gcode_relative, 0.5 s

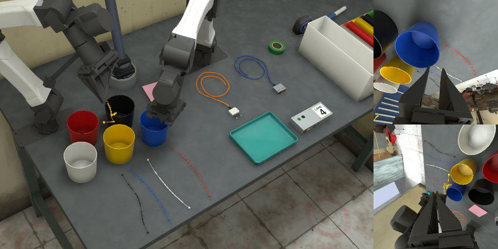R 257 -210 265, 56 26 -79, -75 -24 -62, 5. L 306 -31 114, 12 -24 -96, 85 52 -2, 26. Camera 1000 -600 1188, -47 44 -77, 58 81 10

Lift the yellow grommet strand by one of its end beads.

T1 G91 G1 X-24.6 Y15.4 Z3.4 A-7.7 B-7.3 C11.6 S2.0
